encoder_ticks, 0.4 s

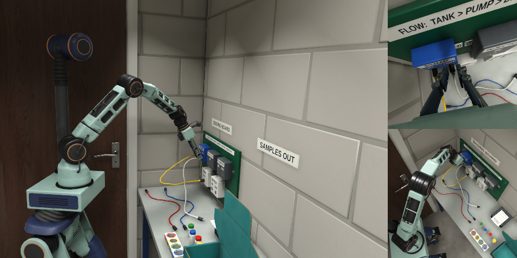R joints -37 39 18 84 -40 39 55, 527 475 234, 45 18 -87, 36 -93 0, 25. Torso joints 389. Base. Camera 588 -1190 700, -5 98 -19, 100 6 4
1627,2487,2253,2998,1590,2493,2671,25,389,0,0,2048

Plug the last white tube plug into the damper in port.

1626,2450,2259,3016,1603,2513,2671,25,389,0,0,2048
